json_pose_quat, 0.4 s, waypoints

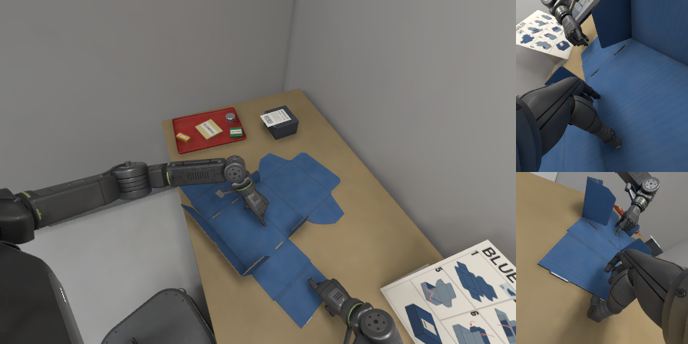R 559 -297 834, 2 11 -99, 12 99 11, 31, tips 13 9 91, 13 70 92, 5 36 62, -8 34 56, -18 33 50. L 585 10 831, 1 0 -100, -9 100 -1, 55, tips 10 7 104, 10 -83 105, 5 -38 53, -9 -35 48, -18 -35 43. Base. Camera 351 -241 1571, 40 42 -81, 75 -66 2
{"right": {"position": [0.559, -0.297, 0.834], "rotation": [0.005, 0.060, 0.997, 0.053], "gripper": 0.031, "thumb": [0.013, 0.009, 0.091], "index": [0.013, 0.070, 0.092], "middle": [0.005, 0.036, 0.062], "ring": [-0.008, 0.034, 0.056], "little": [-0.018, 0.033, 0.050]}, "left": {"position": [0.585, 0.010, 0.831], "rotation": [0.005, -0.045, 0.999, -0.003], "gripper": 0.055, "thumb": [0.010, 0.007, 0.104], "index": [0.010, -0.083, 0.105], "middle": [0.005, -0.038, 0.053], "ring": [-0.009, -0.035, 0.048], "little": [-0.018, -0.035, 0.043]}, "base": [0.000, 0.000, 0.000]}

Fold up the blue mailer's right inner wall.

{"right": {"position": [0.558, -0.287, 0.816], "rotation": [0.004, 0.055, 0.997, 0.054], "thumb": [0.013, 0.010, 0.091], "middle": [0.005, 0.036, 0.063], "ring": [-0.008, 0.034, 0.055], "little": [-0.017, 0.033, 0.050]}, "left": {"position": [0.584, 0.012, 0.819], "rotation": [0.000, -0.044, 0.999, 0.002], "gripper": 0.040, "thumb": [0.012, -0.006, 0.107], "index": [0.012, -0.072, 0.108], "middle": [0.005, -0.037, 0.053], "ring": [-0.009, -0.036, 0.047], "little": [-0.018, -0.034, 0.044]}}
